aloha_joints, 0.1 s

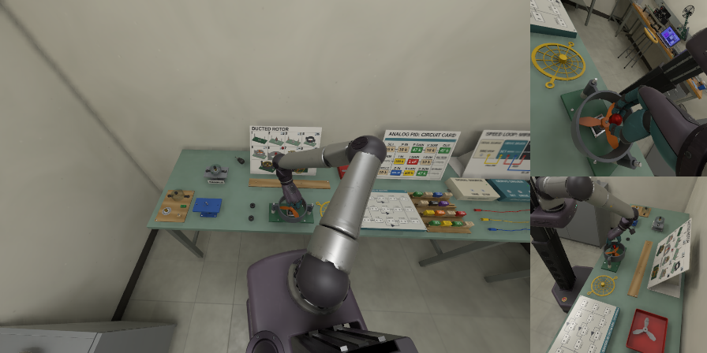R joints 38 72 51 94 -58 86 -164, 426 -75 115, 0 0 -100, -93 -37 0, 17, tips 15 29 124, 24 60 125, 7 62 125, -10 42 56, -22 41 51. Torso joints 838. Base. Head -10 52. Camera 17 140 897, 61 -11 -79, -17 -99 0
[0.664, 1.256, 0.885, 1.644, -1.007, 1.506, -2.857, 0.18, 0.015, 0.029, 0.124, 0.024, 0.060, 0.125, 0.007, 0.062, 0.125, -0.010, 0.042, 0.056, -0.022, 0.041, 0.051, 0.838, 0.000, 0.000, 0.000, -0.173, 0.907]

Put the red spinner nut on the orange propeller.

[0.644, 1.278, 0.864, 1.642, -1.046, 1.497, -2.884, 0.02, 0.016, 0.045, 0.120, 0.022, 0.054, 0.123, 0.006, 0.054, 0.121, -0.010, 0.042, 0.056, -0.021, 0.041, 0.051, 0.838, 0.000, 0.000, 0.000, -0.171, 0.905]
